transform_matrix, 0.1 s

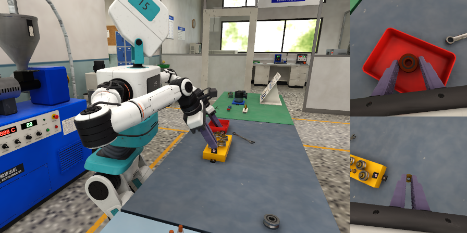R 427 -192 159, 42 34 -84, 8 -94 -34, 12. L 436 438 21, 51 26 -82, 45 -89 0, 50. Base. Camera 450 -1001 497, -20 94 -28, 98 20 0
right matrix: 0.904 0.083 0.419 0.427 -0.073 -0.937 0.343 -0.192 0.421 -0.341 -0.841 0.159; gripper: 0.012
left matrix: 0.734 0.449 0.510 0.436 0.369 -0.894 0.256 0.438 0.571 0.000 -0.821 0.021; gripper: 0.050
base: 0.000 0.000 0.000

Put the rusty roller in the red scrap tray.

right matrix: 0.904 0.083 0.420 0.427 -0.073 -0.936 0.343 -0.192 0.422 -0.341 -0.840 0.159; gripper: 0.000
left matrix: 0.734 0.449 0.510 0.435 0.368 -0.894 0.256 0.438 0.571 0.000 -0.821 0.022; gripper: 0.060
